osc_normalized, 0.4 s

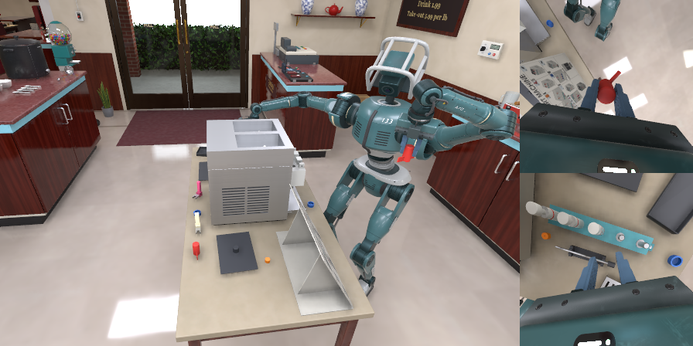R 317 -673 150, 24 2 -97, 1 -100 -2, 34. L 384 291 512, -20 -7 -98, -31 95 0, 27. Base. Camera 1332 665 944, -55 -66 -52, -78 62 3

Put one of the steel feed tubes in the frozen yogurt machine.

[0.123, -0.176, -0.167, 0.004, -0.021, 0.000, 0.39, 0.000, 0.000, 0.000, 0.000, 0.000, 0.000, 0.99, 0.000, 0.000, 0.000]
